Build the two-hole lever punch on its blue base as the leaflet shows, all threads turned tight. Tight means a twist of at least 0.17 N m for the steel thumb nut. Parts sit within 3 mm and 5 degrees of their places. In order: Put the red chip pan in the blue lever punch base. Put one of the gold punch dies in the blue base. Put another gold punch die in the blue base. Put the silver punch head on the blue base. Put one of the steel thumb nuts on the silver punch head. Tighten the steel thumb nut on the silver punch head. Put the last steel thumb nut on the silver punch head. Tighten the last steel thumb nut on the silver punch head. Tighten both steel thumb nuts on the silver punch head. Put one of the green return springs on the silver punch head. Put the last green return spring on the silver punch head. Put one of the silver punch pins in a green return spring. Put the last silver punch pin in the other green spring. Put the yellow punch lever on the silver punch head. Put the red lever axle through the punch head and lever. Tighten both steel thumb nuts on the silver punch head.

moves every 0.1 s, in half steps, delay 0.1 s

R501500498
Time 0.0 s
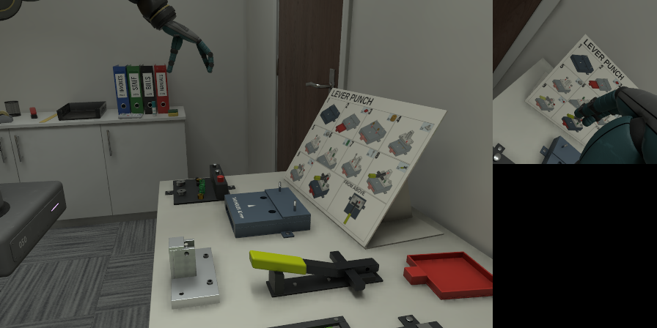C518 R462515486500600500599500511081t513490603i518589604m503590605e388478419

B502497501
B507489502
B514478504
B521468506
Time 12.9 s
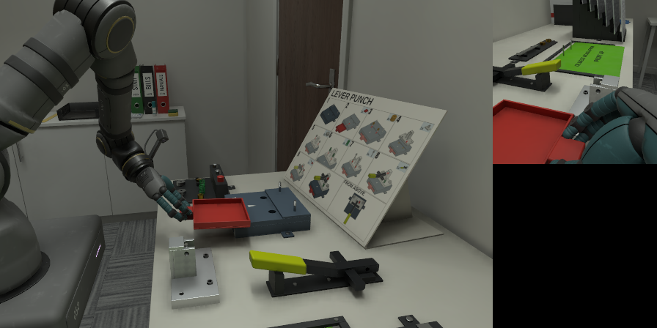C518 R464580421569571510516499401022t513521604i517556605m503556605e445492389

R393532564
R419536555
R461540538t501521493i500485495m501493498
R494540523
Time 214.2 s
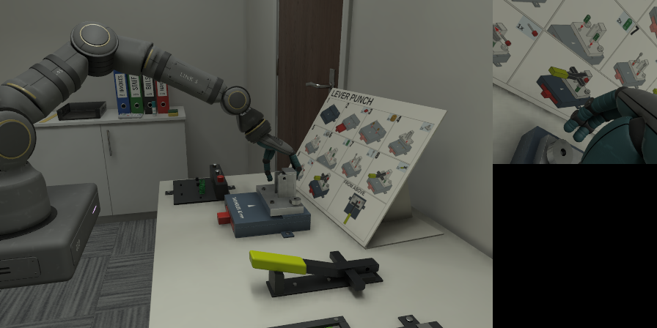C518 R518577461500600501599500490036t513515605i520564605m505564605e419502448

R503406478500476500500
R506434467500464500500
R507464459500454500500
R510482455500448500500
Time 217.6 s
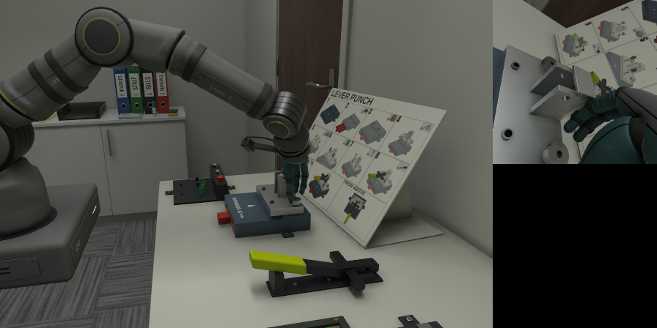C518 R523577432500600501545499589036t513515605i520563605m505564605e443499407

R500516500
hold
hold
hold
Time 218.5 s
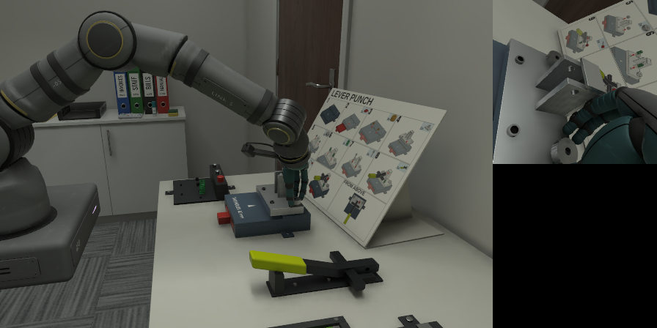C518 R523580432499600500546500589029t513518605i520560605m505560605e443500407

Rt500504500i500495500m500495500
Rt500504500i500495500m500495500
Rt500505500i500495500m500495500
Rt500499500i500495500m500495500
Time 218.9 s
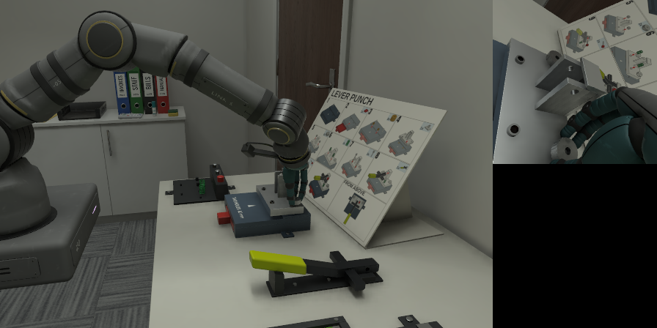C518 R523580432499600500546500589020t513522605i520554605m505555605e443500407

Rt500499500i500494500m500500499
Rt500507498i500497499m500497498
R500500497t501518495i499495498m500494497
Rt502521493i498494497m500492497
R500500497500510500500t502519494i498493497
R500498500500526500500m499491497
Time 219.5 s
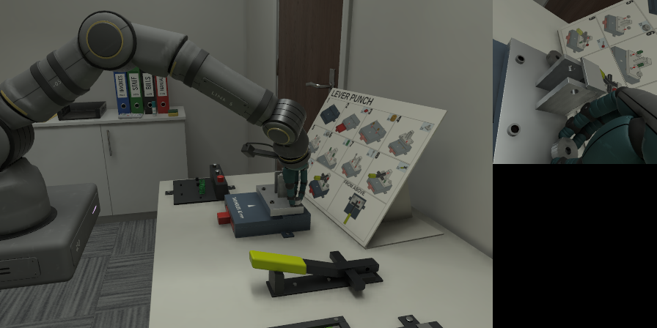C518 R523580432499600500546500589016t513524604i520552605m506554605e443500407

R500498500500544500500i499492497
R500498500498554499500
R501498498498550499500t504520493i499491497m500490496
R501498498500534500500t505522492i498490496m500489495
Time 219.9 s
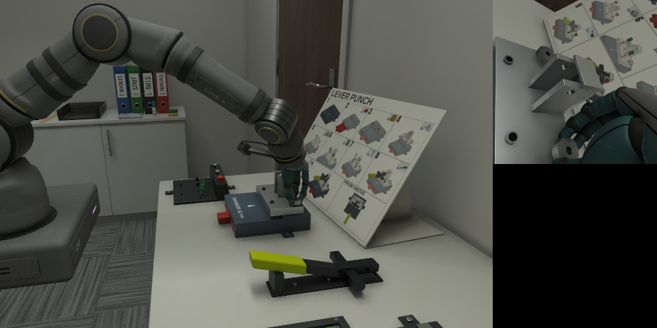C518 R523580432499600500558500582015t511524604i520551605m505553605e441496409

Rt507524491i497489496m500488495
hold
Rt509524491
hold
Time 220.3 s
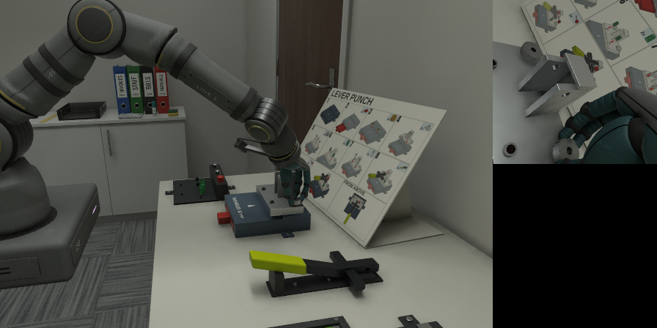C518 R523580432499600500572500570015t509525604i521551605m505553605e439494410

R501498498498502499500
R501498498498514499500
R501498498500526500500t510525491
R501498498500526500500
hold
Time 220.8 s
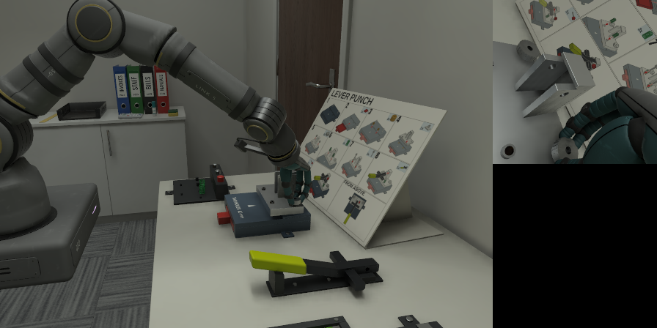C518 R523580432500600500575500566015t509525604i520551605m506553605e438494411

hold
Rt511525490i498488495
hold
hold
R500500500500514500500
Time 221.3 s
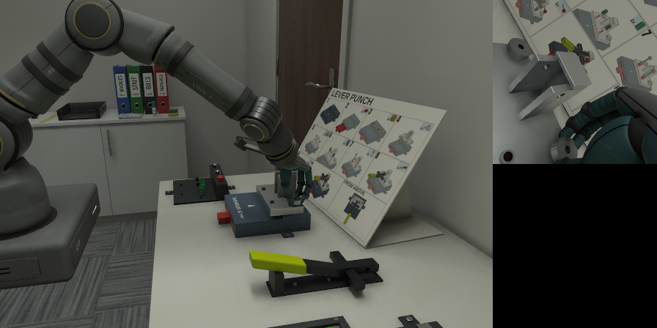C518 R523580432500600500580500560015t509525604i520552605m506553605e437493412

R500498500500526500500t512525490
R500498500500526500500
hold
Rt513525489m499488494
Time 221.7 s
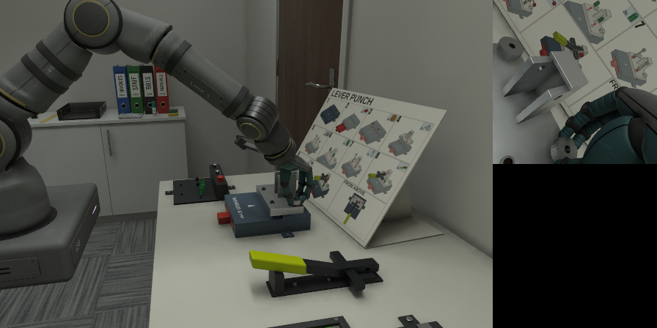C518 R523580432500600500586500552015t509525604i521551605m506553605e436492413

hold
Rt514525489i497488495
hold
R499498502500510500500
R499498502500522500500t515526489
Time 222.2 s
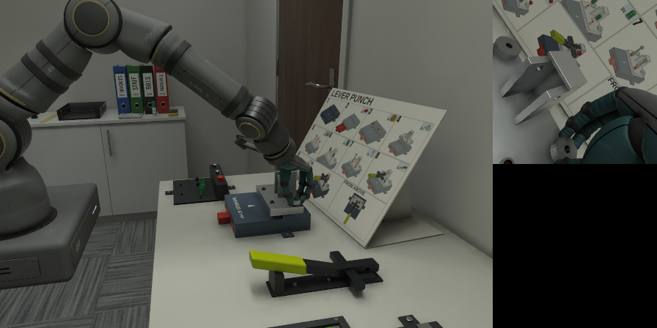C518 R523580432500600500586500550015t509525604i520551605m506552605e436492414

R499498502500528500500
hold
hold
hold
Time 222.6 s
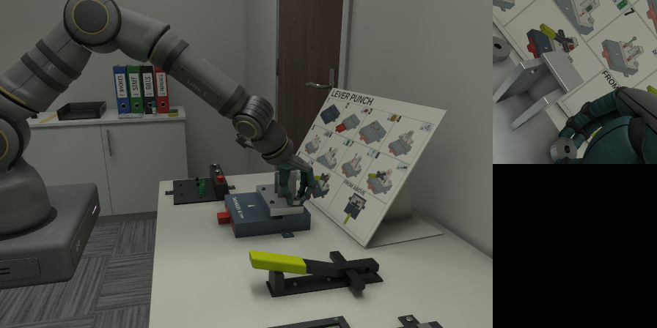C518 R523580432500600500591500541015t509525604i520551605m506553605e435492416

hold
hold
R499500502500516500500
R499500502500528500500
R499498502500528500500
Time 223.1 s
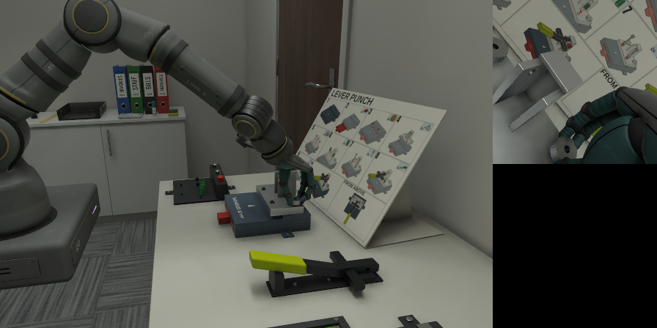C518 R523580432500600500593500537015t509525604i520551605m506552605e434492417

hold
hold
Rt506524490m498487494
Rt491515494i499491497m499489495
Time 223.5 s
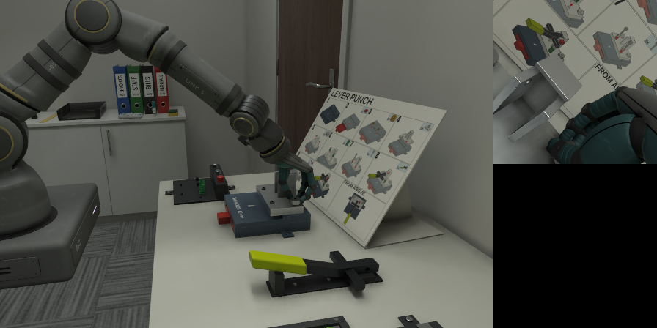C518 R524580433500600500596500528000t525540599i519548604m506551604e433492421

R495498494t491504499i499491497m499490496
Rt492500501i499493498m500492497
Rt491489504i500502500m500501499
Rt491476507i501512502m500510501
Rt491471507i501515501m500513501
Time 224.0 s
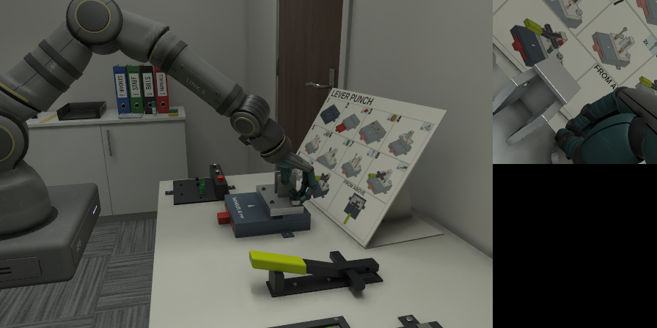C518 R524580433500600500596500527000t524544598i519548604m505550604e433492421

Rt489467507m500513501
Rt487468504m500507500
Rt486473501m500502500
Rt496494500
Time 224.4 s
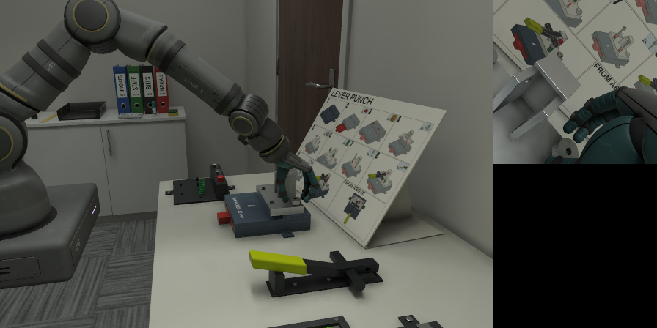C518 R523580432500600500596500527035t515515605i520563605m505564605e433492421

Rt501505500
Rt503510500
Rt503507500
hold
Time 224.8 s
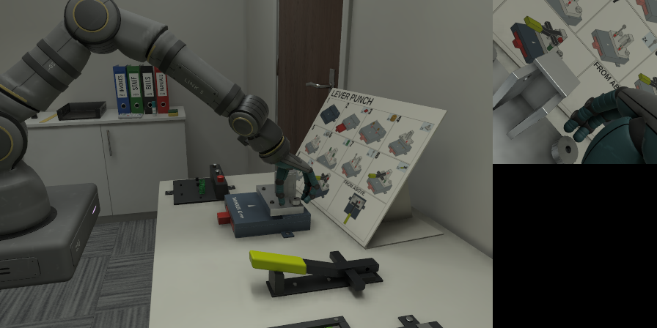C518 R523580432500600500596500527041t511509605i520563605m505564605e433492421

Rt501502500
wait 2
R500482500
R500468500e485490511
R500458500
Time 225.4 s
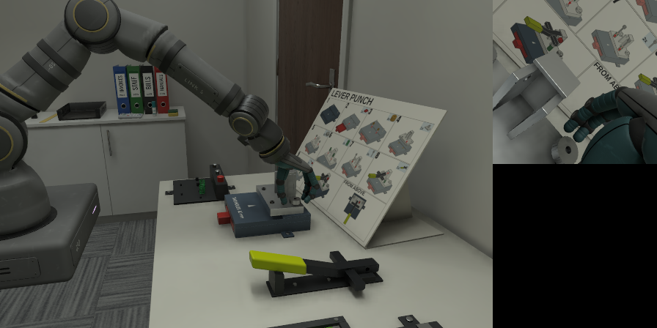C518 R523580432500600500596500527036t513515604i520563605m505564605e433491421

R498460499
R498472499
hold
R501494498
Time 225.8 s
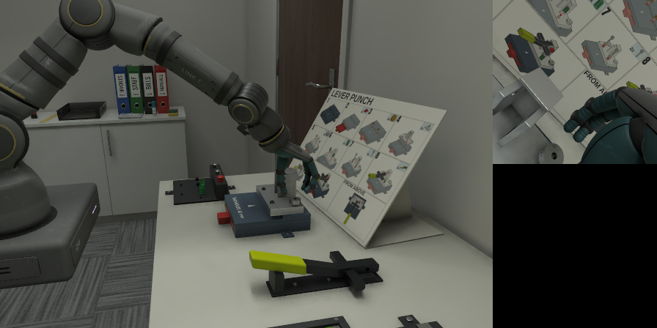C518 R523574432500600500596500527036t513515604i520563605m505564605e430490422

R501498498
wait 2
Rt500499500i500502500m500499500
Rt500494501i499508501m500492497
Rt500485501i496517501m499479483
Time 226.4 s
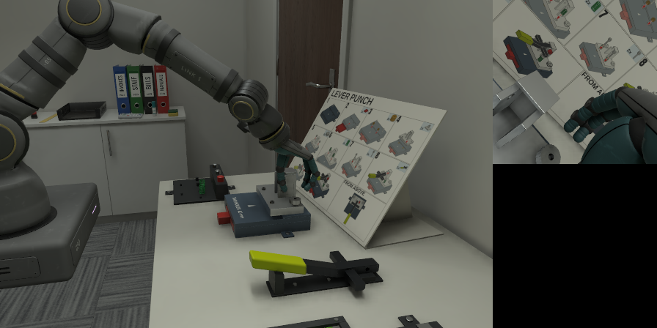C518 R523573432500600500596500527036t513515604i520564605m505563605e430489422

Rt500478499i494521499m500474466
Rt500480498i495517498m500481466
Ri496510498m501493477
Ri498505499m501500488
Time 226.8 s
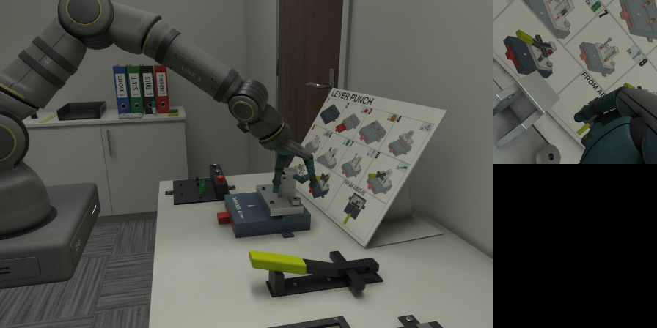C518 R523573432500600500596500527055t513494604i515586605m505537572e430489422

Rm500500493
hold
R489488505505506496500t500510501i499495501
R471466516511514491500t500515501i499489501
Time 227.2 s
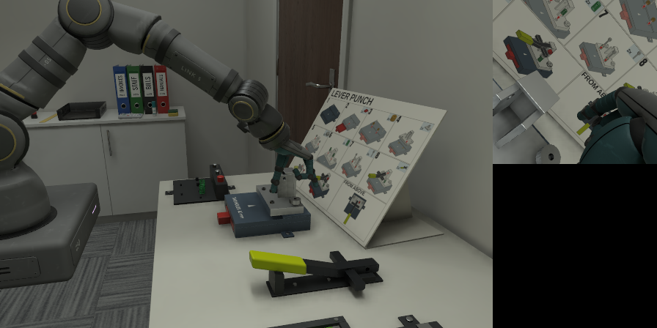C518 R523573432500600500596500527060t513490603i513589604m505537563e430489422

R451444527519524484500t500515501i500485501
R437432534523530477500t500512500i500487500
R430434536526534474500t500512500i500487500
R429444538527534473500t500512500i500487500
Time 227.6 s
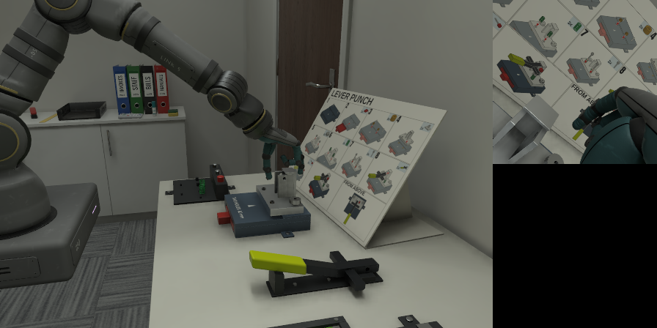C518 R518567436507599507598492517038t513505605i513574605m505537562e422483421

R426456538527536473500t500507499i500493500
R426464538525536471500t500499500i500499500
R424474542524538473500t500502500i500498500
R422482545526540474500t501505499i501492499
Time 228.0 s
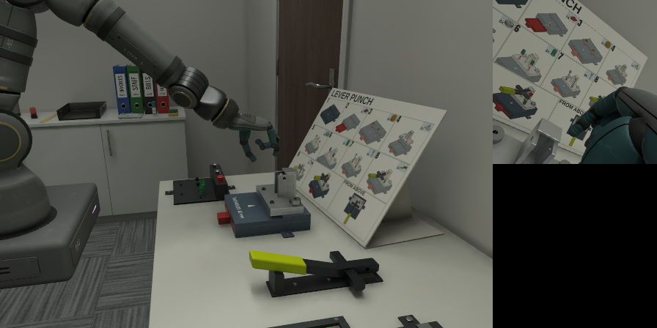C518 R505558443527594519596474493024t513514604i513565605m505537562e409475414

R419490548527542480500t501516497i502483497m500500497
R416498549527542483500t500501500i500500501m501500500
R414506549530542489500i499504501m500500501
R410516551532542493500
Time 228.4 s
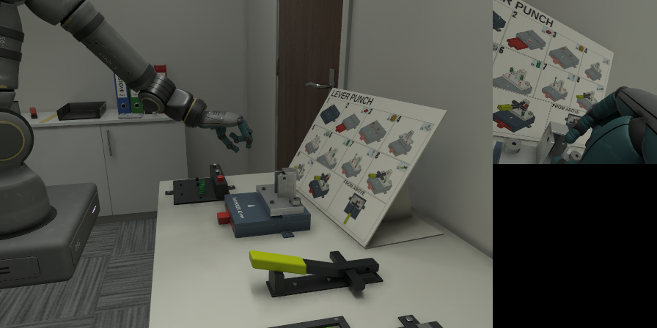C518 R493556451543587525588466468012t513522603i514556605m505536561e402473412

R410528551534540500500
R409544553538536505500
R410560551540532509500
R411578552544528511500
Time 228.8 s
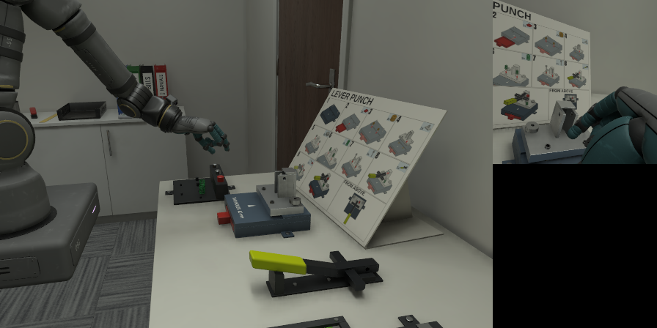C518 R479560460549581531579474444019t513517604i513561605m505536563e400473415

R412590551544526511500
R415596550543524509500
R429592545537522507500e523538575
R452578540528518502500
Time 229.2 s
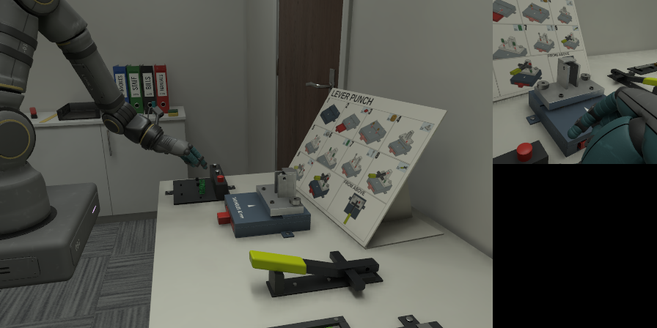C518 R465574468551575542570492429019t513517604i513561605m505536563e402477425

R478558528517512500500
R493534517
R500514507504502501500
hold
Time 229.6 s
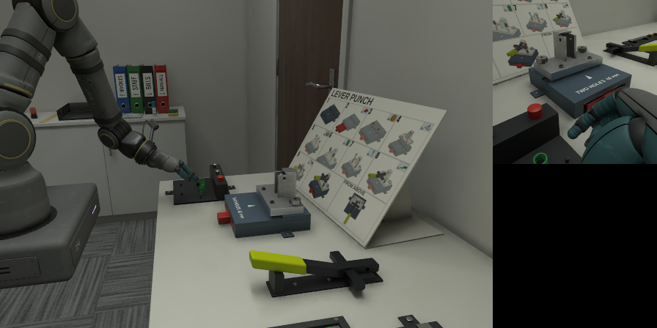C518 R461582473554571546566499424019t513517604i513561605m505536563e405483435

hold
R501500498
R503502500
R514516508
R527530517
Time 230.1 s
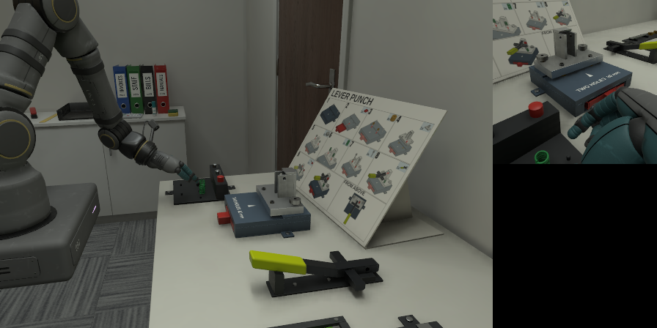C518 R461583473553571546565500424019t513517604i513561605m505536563e405483435

R533540523
R533540523
R523528516
hold
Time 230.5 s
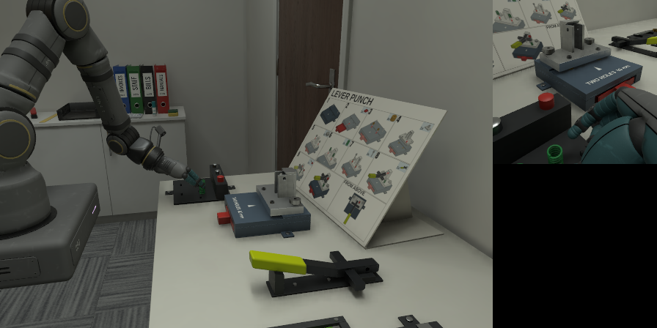C518 R464587476553571546565500424019t513517604i513561605m505536563e409487440

R506506502500500500500
R503500500
hold
hold
